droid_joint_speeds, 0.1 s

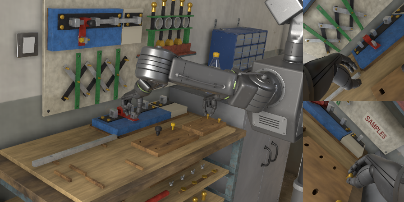R joints 98 66 -123 125 35 -54 82, 481 -251 56, 4 0 -100, 100 0 4, 9, tips 13 26 105, 20 48 106, 6 49 106, -8 34 54, -18 33 49. L joints 113 52 -124 115 58 -55 76, 541 209 136, 0 -1 -100, -100 0 0, 27, tips 13 -20 104, 20 -59 105, 6 -59 105, -8 -33 55, -18 -33 50. Torso joints 702. Base. Camera -391 1265 636, 60 -74 -30, -76 -64 9

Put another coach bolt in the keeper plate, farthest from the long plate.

[0.31, 0.10, 0.15, 0.11, 0.48, -0.18, -0.33, 1.00, 0.000, 0.000, 0.000, -0.005, -0.012, -0.001, 0.000, 0.000, 0.000, 0.000, 0.000, 0.000, 0.000, 0.000, 0.000, 0.00, 0.00, 0.00, 0.00, 0.00, 0.00, 0.00, 0.67, 0.000, 0.000, 0.000, 0.000, 0.000, 0.000, 0.000, 0.000, 0.000, 0.000, 0.000, 0.000, 0.000, 0.000, 0.000, 0.000, 0.000, 0.000, 0.00]
